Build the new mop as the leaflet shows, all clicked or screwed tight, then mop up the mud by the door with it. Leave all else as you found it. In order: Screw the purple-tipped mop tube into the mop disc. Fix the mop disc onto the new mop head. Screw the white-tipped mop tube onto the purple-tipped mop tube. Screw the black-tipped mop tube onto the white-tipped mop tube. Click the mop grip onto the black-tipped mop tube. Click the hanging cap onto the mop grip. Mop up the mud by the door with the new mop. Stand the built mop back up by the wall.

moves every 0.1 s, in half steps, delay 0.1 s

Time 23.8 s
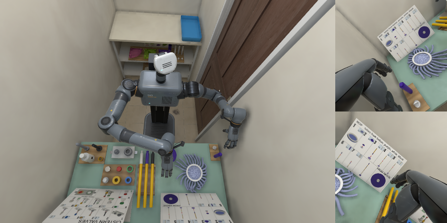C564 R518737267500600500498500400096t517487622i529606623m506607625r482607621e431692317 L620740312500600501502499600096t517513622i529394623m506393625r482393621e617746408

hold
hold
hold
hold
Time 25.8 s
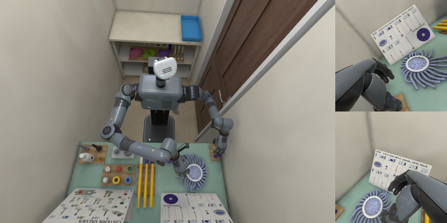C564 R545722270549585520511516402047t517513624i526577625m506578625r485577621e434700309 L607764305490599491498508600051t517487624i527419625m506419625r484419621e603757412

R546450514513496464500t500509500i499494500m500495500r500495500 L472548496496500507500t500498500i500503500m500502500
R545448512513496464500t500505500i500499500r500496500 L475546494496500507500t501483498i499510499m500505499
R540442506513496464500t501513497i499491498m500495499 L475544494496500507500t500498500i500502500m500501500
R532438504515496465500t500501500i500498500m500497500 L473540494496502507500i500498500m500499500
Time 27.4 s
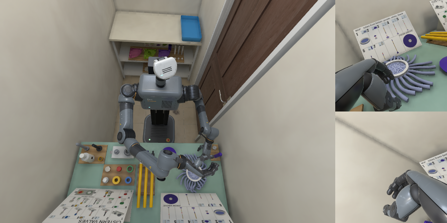C564 R565667266589486544545535418025t517526623i525567624m506568624r486568621e453716309 L583792297466593484502518598046t517484624i526422625m506421624r485421621e586766414

R480458464523502472500e504500499 L477506485500506508500
R480458464523502472500e506504502 L477506485500506508500
R474466461523502472500 L480502483500506508500
R472478460523504474500 L482498484500506506500
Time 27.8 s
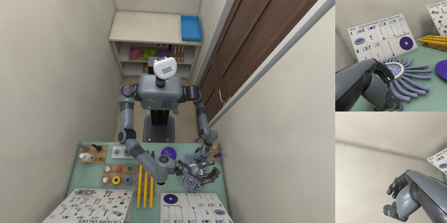C564 R560657258584461538552538424025t517526623i525567624m506568624r486568621e454718310 L579793293460590485505519598046t517484624i526422625m506421624r485421621e587768411

R481488473516504482500
R492496491 L495498496
L498498501499500502500
L499500502
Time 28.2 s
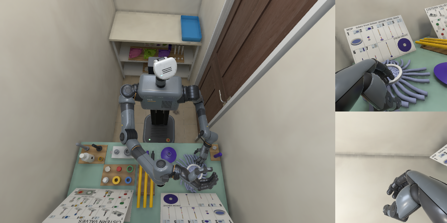C564 R557656254581452533554539426025t517526623i525567624m506568624r486568621e455720310 L577793292458590486506518598046t517484624i526422625m506421624r485421621e588768409

hold
R497500497502500499500 L501500498
R483496480512500489500 L492496491499502502500
R468490461519502479500 L486494485501506504500
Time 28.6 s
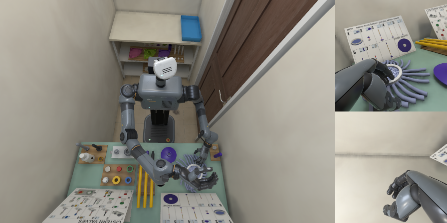C564 R557655253580450533554540426025t517526623i525567624m506568624r486568621e455720310 L577793292457589486506519598046t517484624i526422625m506421624r485421621e588768409

R462490453525504474500 L482494482500508506500
R461492450527506475500 L481492480500508508500
R456502451527506475500 L482490482502506507500
R451514454527506475500 L484486483502506507500
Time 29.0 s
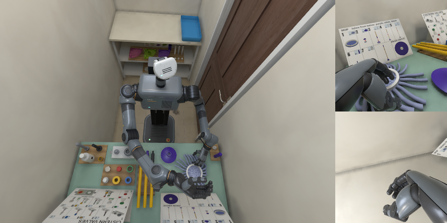C564 R548653243570432519560542432025t517526623i525567624m506568624r486568621e457724312 L573792288452587488511519598046t517484624i526422625m506421624r485421621e589769404

R450522453529508475500 L484486485502508507500
R450522453529508475500 L484484483502508507500
R450524451529508475500 L484484483502506507500
R450526451529508475500 L484484483502506507500
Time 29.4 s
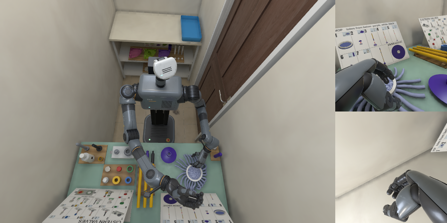C564 R537657232557418500564545438025t517526623i525567624m506568624r486568621e457730314 L569788284447585493515518597046t517484624i526422625m506421624r485421621e591769399

R450536458528508477500 L484482485503506505500
R451546462528508477500 L486482485503506505500
R450552464528510477500 L485482487502506507500
R450552464528510477500 L485482487503506505500
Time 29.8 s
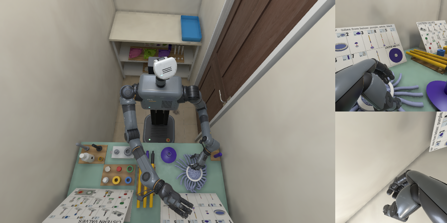C564 R526665222542412479568546443025t517526623i525567624m506568624r486568621e457737317 L566785281443582497519517597046t517484624i526422625m506421624r485421621e593769393

R450552464530508478500 L487482488503506505500
R452554464530508478500 L486480485503506505500
R453558469528510477500 L485482487503506505500
R456562474528510477500 L486484490503504505500
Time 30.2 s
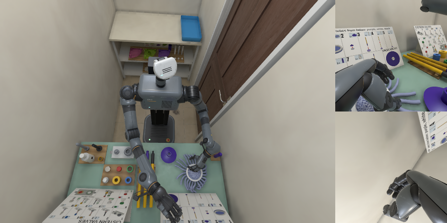C564 R513679212523414455573546449025t517526623i525567624m506568624r486568621e456745322 L562780278440580502523515596046t517484624i526422625m506421624r485421621e595769386

R458568479529510480500 L485484493503504505500
R460570481529510480500 L485484493503504505500
R458570481530510478500 L485484493503504505500
R460570481530510478500 L486484491
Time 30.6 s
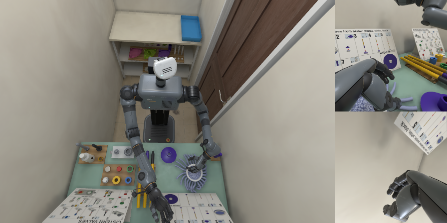C564 R504694207506424436576545454025t517526623i525567624m506568624r486568621e454751326 L559777276437578505525514596046t517484624i526422625m506421624r485421621e595769382

R462570486529510480500 L485486493503504503500
R465570491529508480500 L485486495503504503500
R468572494531508480500 L486488498503502503500
R471570499531508480500 L486488498503500503500
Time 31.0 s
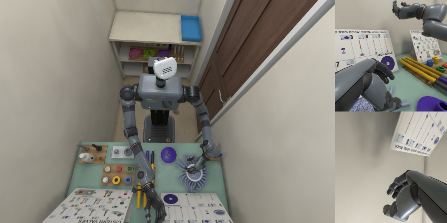C564 R497708204492438422580543458025t517526623i525567624m506568624r486568621e451754328 L557774275436576508527513596046t517484624i526422625m506421624r485421621e595769379

R470572501531510480500 L484488497503502503500
R474568503529508482500 L485490500
R485544502518504489500 L492496500501500502500
hold
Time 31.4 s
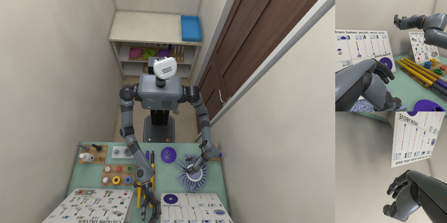C564 R490724204480458411583541462025t517526623i525567624m506568624r486568621e442756331 L553772275434575510527511596046t517484624i526422625m506421624r485421621e595769377

hold
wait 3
R498498499
hold
R500498500
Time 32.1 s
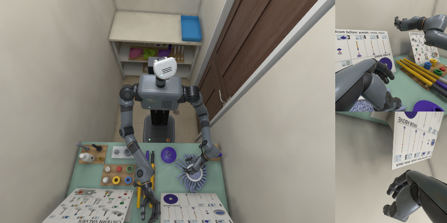C564 R490724204480459411583541462025t517526623i525567624m506568624r486568621e442756331 L553772275434574510527511596046t517484624i526422625m506421624r485421621e595769377

hold
R500498500
R498504499502502499500 L499498502
R487530500513504491500 L494494500
R478558504524506484500 L487492500501502502500
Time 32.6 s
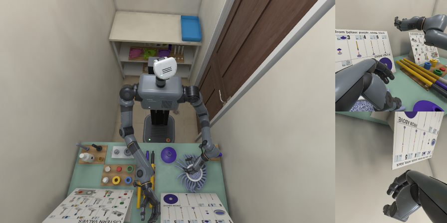C564 R490725204478461411583540462025t517526623i525567624m506568624r486568621e442756331 L553772275434574510527511596046t517484624i526422625m506421624r485421621e595769377

R478568510529508480500 L483494501503502503500e490504493
R482566518531508480500 L482496505504500501500
R485562521533506481500 L484496505504498501500
R485564523533506481500 L486498506503498503500
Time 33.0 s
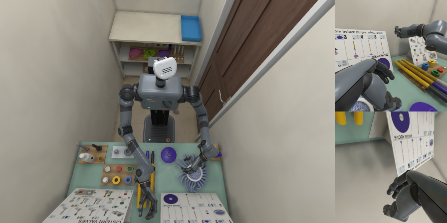C564 R484741207469488406587536467025t517526623i525567624m506568624r486568621e438758334 L549771276433573512527509596046t517484624i526422625m506421624r485421621e593769376

R485562521533506481500 L484498505
R483562520533506481500 L484498505501498502500
R485558523532504483500 L483498507504498501500
R489554528532504483500 L483500509504498501500
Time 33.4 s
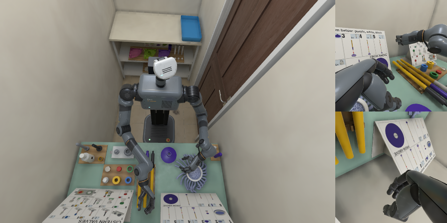C564 R481754211465512407590531470025t517526623i525567624m506568624r486568621e435759335 L546770277431572512526508596046t517484624i526422625m506421624r485421621e592770377

R492548533533504481500 L484502512504496501500
R491544535533502481500 L483504514502496501500
R493542536532502483500 L481504513502496501500
R494542534532502483500 L481504513502496501500
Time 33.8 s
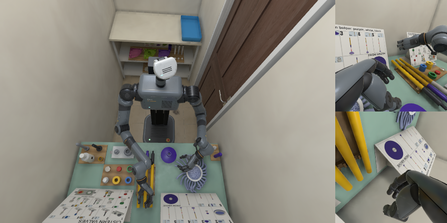C564 R479767219468541415594525476025t517526623i525567624m506568624r486568621e432761338 L542771280431571512523506597046t517484624i526422625m506421624r485421621e591771380

R494544534533502481500 L483506514503496503500
R493544536533502481500 L481506513503496503500
R496534541534500483500e497506510 L481506515502494501500
R497526543534498483500 L482510518502494499500
